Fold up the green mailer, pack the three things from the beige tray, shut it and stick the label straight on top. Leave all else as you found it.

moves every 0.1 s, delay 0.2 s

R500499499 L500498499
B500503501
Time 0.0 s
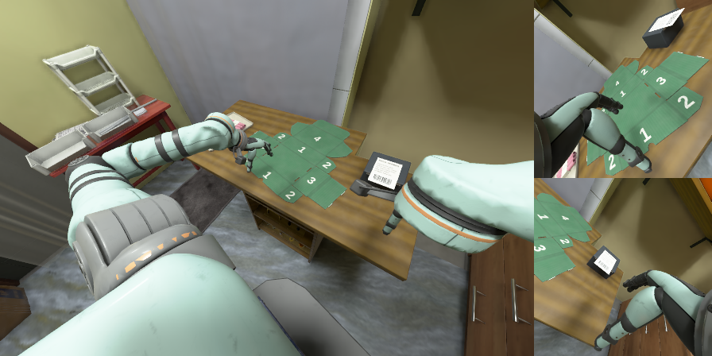C551 R551588291500600500573500569081t513490603i518589604m503590605e588514232 L478612357500600500427500432081t513510603i518411604m503411605e392569315 E547545

R500498498 B500512504
B500524509
B500535513
B500545516
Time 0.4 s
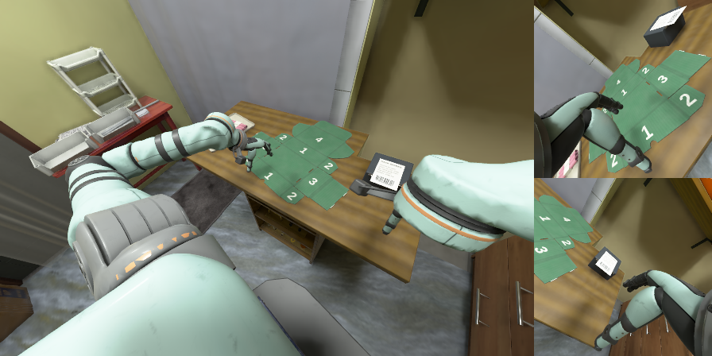C551 R550588292499600500573500569081t513490603i518589604m503590605e587514233 L478611358500600500427500432081t513510603i518411604m503411605e392569316 E547545

B499553519
B499558521
B499561523
B499563523
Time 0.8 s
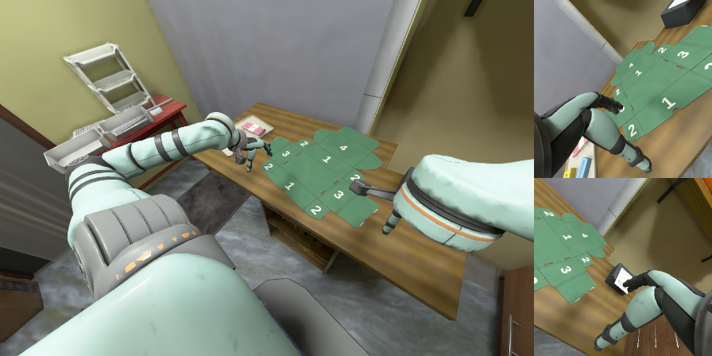C551 R551588291500600500573500569081t513490603i518589604m503590605e589513229 L478612357500600499427500432081t513510603i518411604m503411605e394569313 E547545

B499562523
L500498498 B499559522
B499553519
B499546516
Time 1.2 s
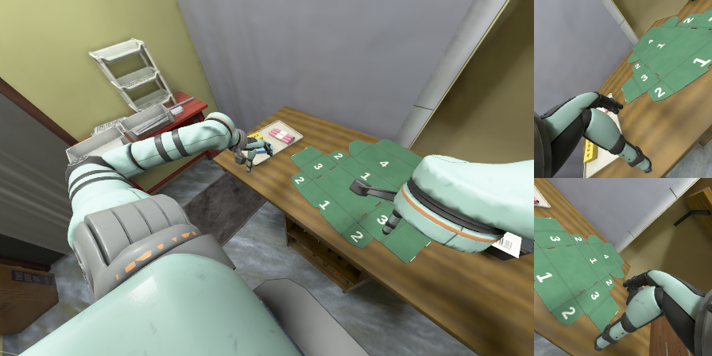C551 R551588291500600499573500569081t513490603i518589604m503590605e590513229 L478612357500600499427500432081t513510603i518411604m503411605e395569312 E547545

B500536514
B500526510
B500514505
hold
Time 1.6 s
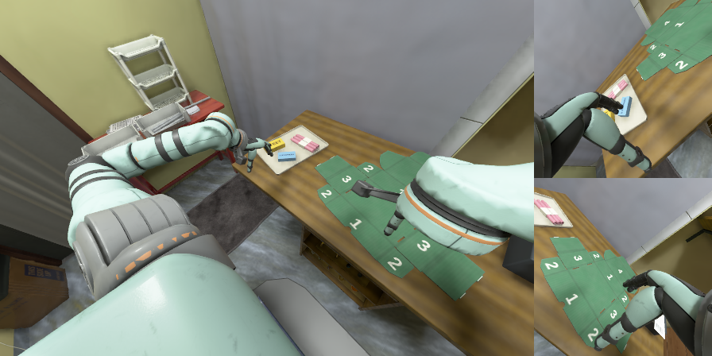C551 R552588290500600499573500569081t513490603i518589604m503590605e590513229 L479612356500600499427500432081t513510603i518411604m503411605e395568313 E547545

hold
hold
hold
hold
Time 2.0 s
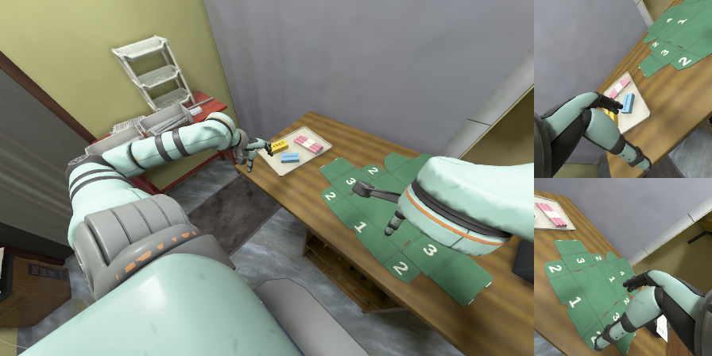C551 R551588291500600500573500569081t513490603i518589604m503590605e588513232 L479612357500600500427500432081t513510603i518411604m503411605e392568315 E547545

hold
hold
hold
E499500
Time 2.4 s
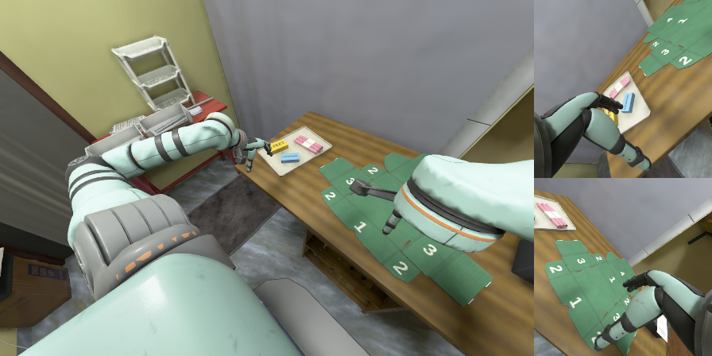C551 R551588291500600499573500569081t513490603i518589604m503590605e588513232 L478612357500600499427500432081t513510603i518411604m503411605e392569314 E547545

E484501
E456503
E423506
E394508
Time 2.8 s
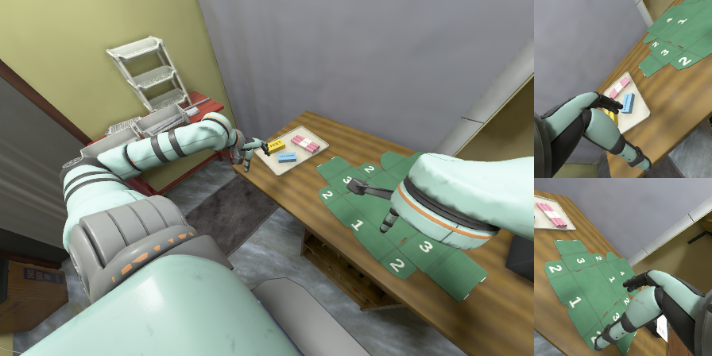C551 R549588293500600500570500571081t513490603i518589604m503590605e587513236 L474612356500600500430500429081t513510603i518411604m503411605e389568311 E544545

E378509
E378508
E396507
E427505
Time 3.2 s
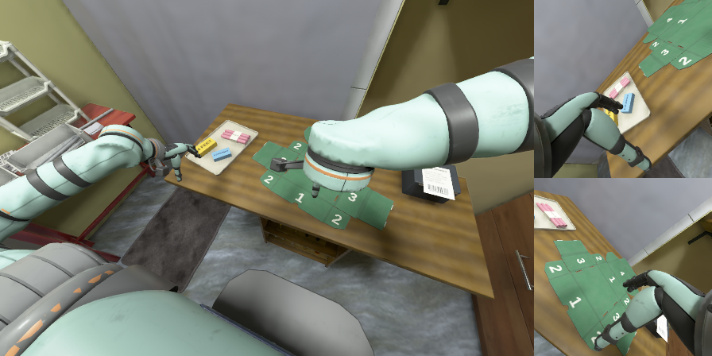C556 R516587310500600500532500595081t513490603i518589604m503590605e576512275 L421611334500600500468500405081t513510603i518411604m503411605e365567256 E518547

hold
hold
hold
hold
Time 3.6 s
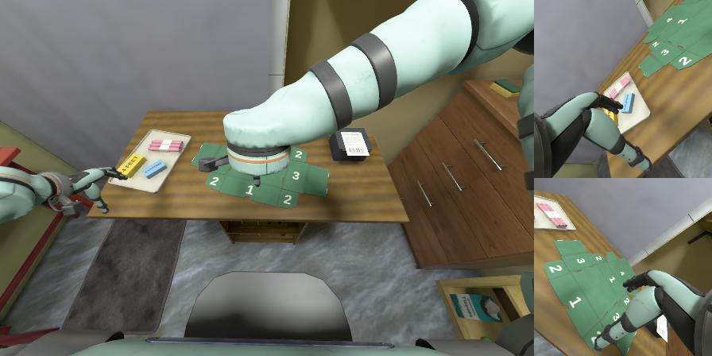C558 R492587313500600500502500600081t513490603i518589604m503590605e559512298 L394610307500600500498500400081t513510603i518411604m503411605e363567215 E501548

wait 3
R500499498
R499501496498501502500
R497503492493502505500e502505502
R494506486488503508500e505507503
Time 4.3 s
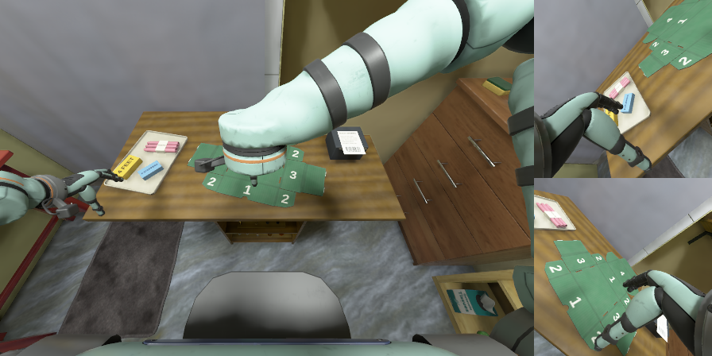C558 R491587312500600500501500600081t513490603i518589604m503590605e558512298 L393610306500600500499500400081t513510603i518411604m503411605e364567214 E500548

R491509480484505511500e506511505
R487509474479507515500e508515506
R483505469474510518500e510517506
R479500465469514521500e512520507
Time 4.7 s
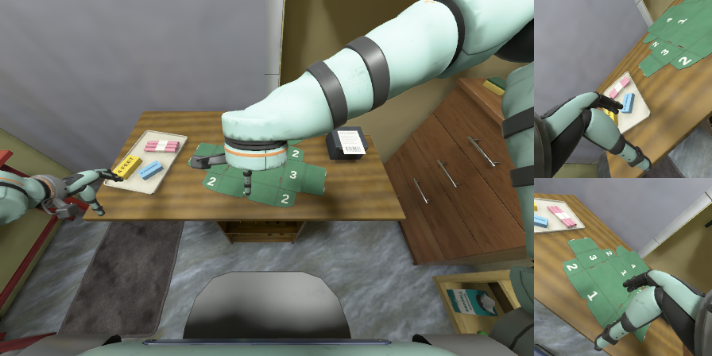C558 R487590306488598483505517598081t513490603i518589604m503590605e560515300 L393610306500600500499500400081t513510603i518411604m503411605e364567214 E500548

R474492463464517524500e516523507
R471482465458521526500e518528507
R470470471453526527500e519532506
R470458482449530528500e520532504
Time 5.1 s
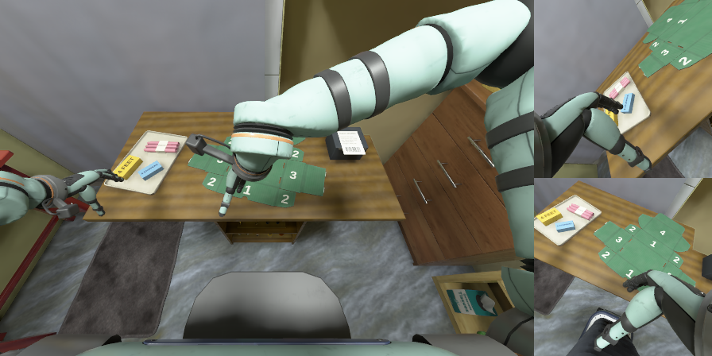C558 R476590290453572449511561578081t513490603i518589604m503590605e565523302 L393611306500600500499500400081t513510603i518411604m503411605e364567214 E500548

R474448498445533528500e522534502
R480442517440536527500e523536500
R490442539436539527500e523537497
R503450559434540526500e524539495
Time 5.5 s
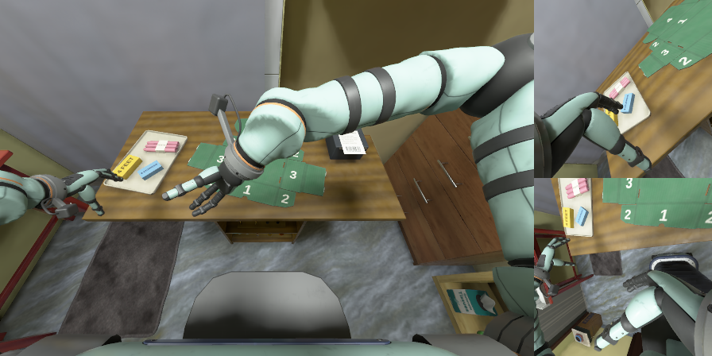C558 R461570283412501453496599510081t513490603i518589604m503590605e573536304 L393610306500600500499500400081t513510603i518411604m503411605e363567214 E500548

R518465575432541525500
R533484585431541525500
R547505586432541524500e523539487
R559526580434541522500e522536485
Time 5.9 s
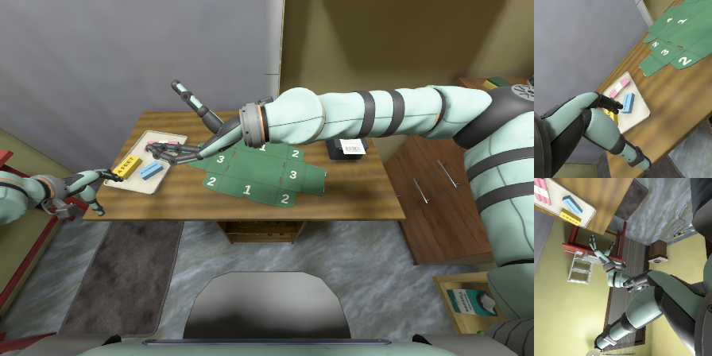C558 R461548310418457537444558442081t513490603i518589604m503590605e583550302 L393610306501600500499500400081t513510603i518411604m503411605e363567214 E500548

R566544566438541521500e521532483
R570556549442540519500e519528482
R570561531446538516500e518525482
R567562513451535512500e516521483
